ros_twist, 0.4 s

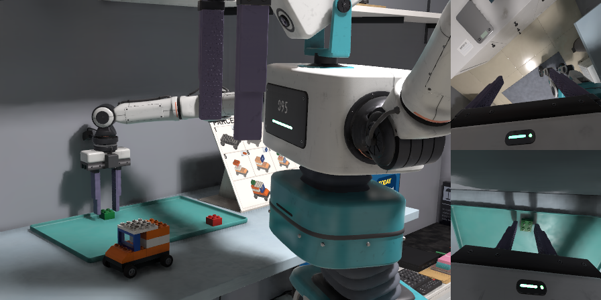R 414 -636 33, 0 0 -100, -92 -39 1, 46. L 372 427 428, 0 0 -100, 0 -100 0, 128. Base. Camera 537 1010 507, -27 -95 -18, -96 27 2

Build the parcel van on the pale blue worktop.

right_twist: {linear: {x: 0.001, y: 0.000, z: -0.020}, angular: {x: 0.00, y: 0.00, z: 0.00}}
right_gripper: {position: 0.006}
left_twist: {linear: {x: 0.000, y: 0.000, z: 0.000}, angular: {x: 0.00, y: 0.00, z: 0.00}}
left_gripper: {position: 0.128}
cmd_vel: {linear: {x: 0.000, y: 0.000}, angular: {z: 0.000}}
